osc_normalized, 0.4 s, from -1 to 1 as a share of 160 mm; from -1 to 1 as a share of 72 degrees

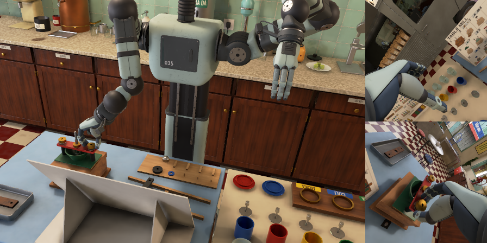R 466 -197 161, -1 0 -100, -13 -99 0, 32, tips 13 17 104, 20 61 105, 6 62 105, -8 34 55. L 438 344 445, 0 0 -100, -100 0 0, 81, tips 13 10 103, 18 -89 104, 3 -89 105, -11 -90 102. Base. Camera 1241 282 776, -84 -19 -51, -25 97 6

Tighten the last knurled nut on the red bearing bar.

[-0.005, 0.005, -0.004, 0.006, 0.003, 0.656, 0.20, 0.000, 0.000, 0.000, 0.000, 0.000, 0.000, 0.000, 0.000, 0.000, 0.000, 0.000, 0.000, 0.000, 0.000, 0.000, 0.000, 0.000, 0.000, -1.00, 0.000, 0.000, 0.000, 0.000, 0.000, 0.000, 0.000, 0.000, 0.000, 0.000, 0.000, 0.000, 0.000, 0.000, 0.000]
